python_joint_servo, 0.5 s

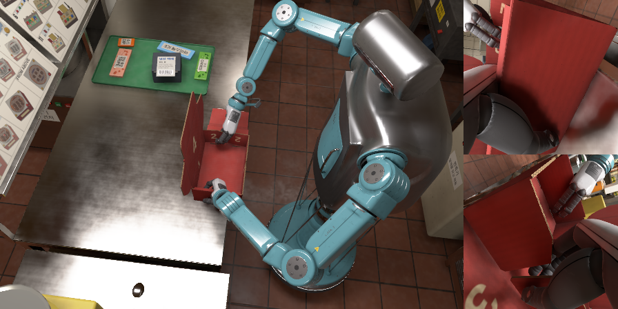R joints 91 36 -130 95 142 1 -94, 491 -111 890, 43 8 -90, 2 100 10, 14, tips 15 32 124, 21 62 126, 5 61 125. L joints 45 43 -66 93 67 -32 -63, 509 138 876, 55 -1 -83, 2 100 -1, 4, tips 14 -34 124, 22 -53 125, 3 -53 125. Torso joints 383. Base. Camera 407 751 2115, 2 -54 -84, -99 -11 4
right.servo_j([1.588, 0.630, -2.278, 1.661, 2.472, 0.023, -1.634])
right.gripper.move(0.014)
right.move_thumb(0.015, 0.032, 0.124)
right.move_index(0.021, 0.062, 0.126)
right.move_middle(0.005, 0.061, 0.125)
left.servo_j([0.790, 0.745, -1.159, 1.629, 1.168, -0.565, -1.105])
left.gripper.move(0.004)
left.move_thumb(0.014, -0.034, 0.124)
left.move_index(0.022, -0.053, 0.125)
left.move_middle(0.003, -0.053, 0.125)
torso.move(0.383)
base.move(0.000, 0.000, 0.000)

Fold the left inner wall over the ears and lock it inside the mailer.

right.servo_j([1.585, 0.623, -2.275, 1.652, 2.471, 0.024, -1.633])
right.move_index(0.021, 0.061, 0.126)
right.move_middle(0.004, 0.062, 0.125)
left.servo_j([0.787, 0.737, -1.168, 1.602, 1.189, -0.557, -1.133])
left.gripper.move(0.000)
left.move_thumb(0.018, -0.049, 0.119)
left.move_index(0.021, -0.045, 0.122)
left.move_middle(0.004, -0.046, 0.121)
